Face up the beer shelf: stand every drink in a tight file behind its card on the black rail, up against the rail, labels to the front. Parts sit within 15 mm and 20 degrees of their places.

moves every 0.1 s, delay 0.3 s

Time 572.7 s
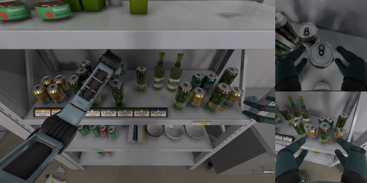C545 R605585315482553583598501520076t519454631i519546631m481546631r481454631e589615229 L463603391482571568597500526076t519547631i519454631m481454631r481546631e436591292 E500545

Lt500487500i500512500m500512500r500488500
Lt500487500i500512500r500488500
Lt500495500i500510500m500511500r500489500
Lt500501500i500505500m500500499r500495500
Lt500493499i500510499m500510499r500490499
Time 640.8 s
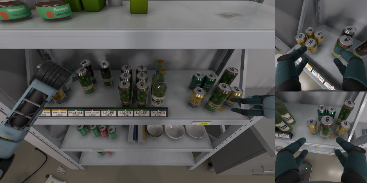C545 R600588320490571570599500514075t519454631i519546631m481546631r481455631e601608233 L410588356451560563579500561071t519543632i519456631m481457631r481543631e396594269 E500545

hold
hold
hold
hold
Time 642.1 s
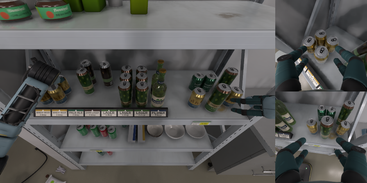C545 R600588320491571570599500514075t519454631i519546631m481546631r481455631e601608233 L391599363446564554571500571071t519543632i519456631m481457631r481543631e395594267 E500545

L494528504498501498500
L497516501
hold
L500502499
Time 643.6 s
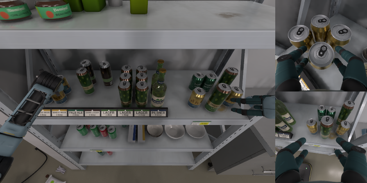C545 R600588320491571570599500514075t519454631i519546631m481546631r481455631e601608233 L385617368450571550571500570071t519543632i519456631m481457631r481543631e396596267 E500545

Lt500496499i500507499m500507499
Lt500493498i500513498m500516498r500484498
Lt500486497i500523495m500525495r500475495
Li500523495m500526494r500474494
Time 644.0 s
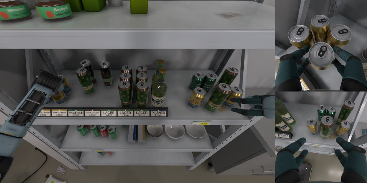C545 R600588320491571570599500514075t519454631i519546631m481546631r481455631e601608233 L385617368450571550571500570054t519535631i519465631m481463631r481537631e396596267 E500545

L500497498r500474494
L500495499500500499500
L499492499
L500491499500500499500
L500492498
hold
L501496498
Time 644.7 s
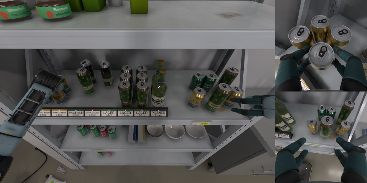C545 R600588320491571570599500514075t519454631i519546631m481546631r481455631e601608233 L385616368451571550571500570052t519534631i519466631m481464631r481536631e396595267 E500545

hold
hold
hold
hold
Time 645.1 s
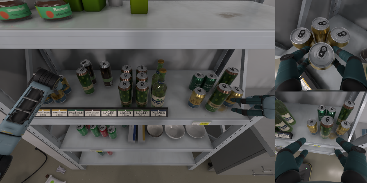C545 R600588320491571570599500514075t519454631i519546631m481546631r481455631e601608233 L385614368451572550571500570052t519534631i519466631m481464631r481536631e396595268 E500545

hold
L501498497
hold
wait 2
L509498496500502500500
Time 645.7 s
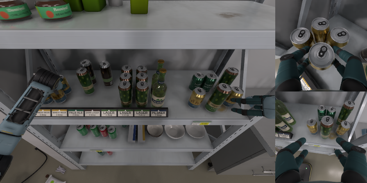C545 R600588320491571570599500514075t519454631i519546631m481546631r481455631e601608232 L386614368451572550571500570052t519534631i519466631m481464631r481536631e396595268 E500545

L517498493500505500500
L524499492500507500500
L526499491500508500500
L534499491500511500500
L542499490500514500500e501504494
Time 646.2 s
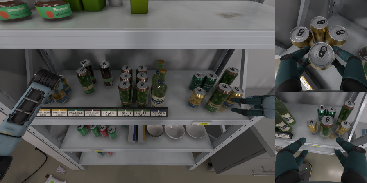C545 R600588320491571570599500514075t519454631i519546631m481546631r481455631e602608232 L388614367452572551573500569052t519534631i519466631m481464631r481536631e396596267 E500545

L550499490500516500500e502505495
L552499490500517500500e503505497
L546500491500515499500e504505498
L534502493500511499500e503504499
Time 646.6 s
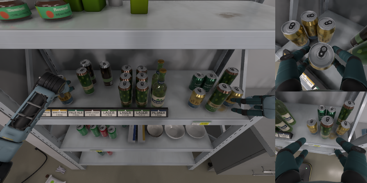C545 R600588320491571570599500514075t519454631i519546631m481546631r481455631e601608233 L399614364458572556580500559052t519534631i519466631m481464631r481536631e396598264 E500545

L520505495500507499500
L510507497
L503506498
hold
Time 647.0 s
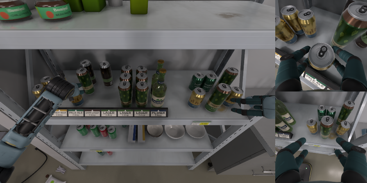C545 R600588320491571570599500514075t519454631i519546631m481546631r481455631e601608233 L414615362469572562589500545052t519534631i519466631m481464631r481536631e397599263 E500545

L500500498
hold
hold
Lt499490499i501516497m501519497r501480496
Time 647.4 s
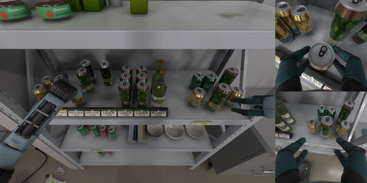C545 R600588320491571570599500514075t519454631i519546631m481546631r481455631e601608233 L417617362471572563591500542052t519534631i519466631m481464631r481536631e397600263 E500545

Lt500497499i500506499m500506499r500493499
L500499499t500501500i500499500m500499500r500501500
Lt500503500i500497500m500497500r500503500
L499498499t500505500i500495500m500495500r500505500
L500497498t500511500i500488500m500489500r500511500
L501490496t499510500i500490500m500492500r500509500
L502482495501500501500t499506500i500493500m500495500r500504500
L503467493502500501500
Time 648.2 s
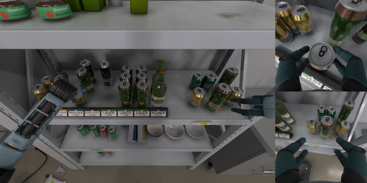C545 R600588320491571570599500514075t519454631i519546631m481546631r481455631e601608233 L417617362471572563591500542060t519539631i519462631m481460631r481540631e397600263 E500545

L504454491503500502500
L502446491505498502500e498488514
L498447494506495503500e500487516
L491455502508491504500e502488517
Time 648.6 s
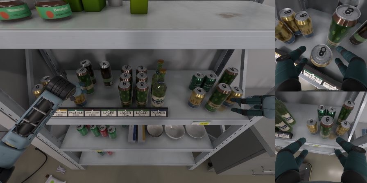C545 R600588320491571570599500514075t519454631i519546631m481546631r481455631e601608233 L418609360470571564591500542076t519547631i519454631m481454631r481547631e397599264 E500545

L485466510509487505500
L479479519508483505500
L476489525506480505500
L476495528505479504500
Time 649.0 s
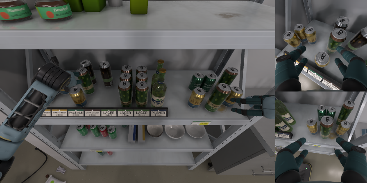C545 R600588320491571570599500514075t519454631i519546631m481546631r481455631e601608233 L417594359465566567589500546077t519547631i519454631m481454631r481546631e396595268 E500545

L478498528503478503500
L480499526502478502500
L482499525502477501500
L483500523501478501500
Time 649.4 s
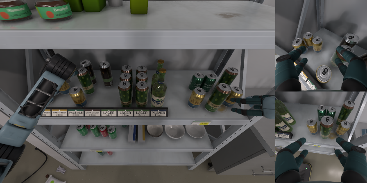C545 R600588320491571570599500514075t519454631i519546631m481546631r481455631e601608233 L408589368446558561575500566077t519547631i519454631m481454631r481546631e401593276 E500545

L485500521501480501500
L488500516501484501500
L491499511501488501500
L495499506
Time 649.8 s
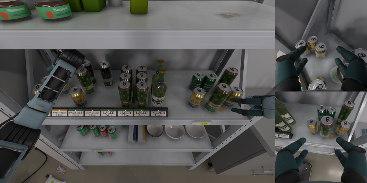C545 R600588320491571570599500514075t519454631i519546631m481546631r481455631e601608233 L402589377431557545555500584077t519547631i519454631m481454631r481546631e410588286 E500545

hold
L499500499500499500500
hold
L499500499
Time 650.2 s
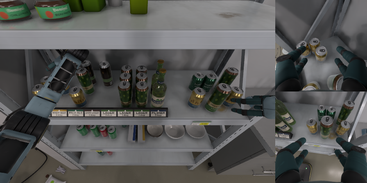C545 R600588320491571570599500514075t519454631i519546631m481546631r481455631e601608232 L399588380425556535543500590077t519547631i519454631m481454631r481546631e417583292 E500545

hold
hold
L494506501500500498500
L487513504499500496500
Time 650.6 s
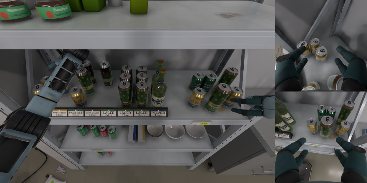C545 R600588320491571570599500514075t519454631i519546631m481546631r481455631e601608232 L399589381425556535542500591077t519547631i519454631m481454631r481546631e418583292 E500545

L480523507497500493500e497495501
L476530509496501492500
L475536509496501491500
L476540509497501492500
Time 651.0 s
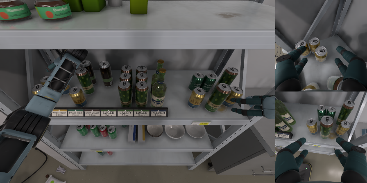C545 R599588320491571570599500514075t519454631i519546631m481546631r481455631e601608233 L396591382426558534542500591077t519547631i519454631m481454631r481546631e417583292 E500545

L480542507498500493500
L484542505498500494500
L489536503
L493528501499501497500
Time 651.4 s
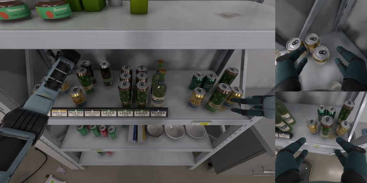C545 R600588320491571570599500514075t519454631i519546631m481546631r481455631e601608232 L389604386433567532543500591077t519547631i519454631m481454631r481546631e417581293 E500545

L496517500
hold
hold
hold
